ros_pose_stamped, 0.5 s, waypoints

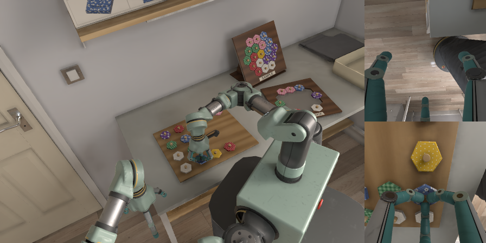R 418 -105 829, 0 0 -100, -58 81 0, 8, tips 0 -12 132, 10 6 132, -11 6 132. L 375 253 958, 0 0 -100, 0 -100 0, 142, tips 0 82 147, 71 -41 147, -71 -41 147. Base. Camera -57 435 1781, 51 -50 -70, -78 -61 -14
right_pose: {position: {x: 0.4182, y: -0.1053, z: 0.8291}, orientation: {x: 0.305, y: -0.952, z: 0.000, w: 0.000}}
right_gripper: {position: 0.0075}
right_thumb: {thumb_x: 0.0000, thumb_y: -0.0116, thumb_z: 0.1318}
right_index: {index_x: 0.0099, index_y: 0.0058, index_z: 0.1315}
right_middle: {middle_x: -0.0106, middle_y: 0.0060, middle_z: 0.1319}
left_pose: {position: {x: 0.3753, y: 0.2533, z: 0.9584}, orientation: {x: 1.000, y: 0.000, z: -0.001, w: 0.001}}
left_gripper: {position: 0.1421}
left_thumb: {thumb_x: 0.0000, thumb_y: 0.0820, thumb_z: 0.1466}
left_index: {index_x: 0.0711, index_y: -0.0410, index_z: 0.1465}
left_middle: {middle_x: -0.0711, middle_y: -0.0410, middle_z: 0.1465}
base: {forward: 0.0000, left: 0.0000, turn_left: 0.000}

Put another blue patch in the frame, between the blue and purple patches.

right_pose: {position: {x: 0.3901, y: -0.2039, z: 0.8626}, orientation: {x: 0.305, y: -0.952, z: 0.000, w: -0.001}}
right_gripper: {position: 0.0000}
right_thumb: {thumb_x: 0.0000, thumb_y: -0.0048, thumb_z: 0.1268}
right_index: {index_x: 0.0002, index_y: 0.0008, index_z: 0.1248}
right_middle: {middle_x: -0.0002, middle_y: 0.0005, middle_z: 0.1240}
left_pose: {position: {x: 0.3753, y: 0.2533, z: 0.9584}, orientation: {x: 1.000, y: 0.000, z: 0.000, w: 0.001}}
base: {forward: -0.0001, left: -0.0001, turn_left: 0.000}
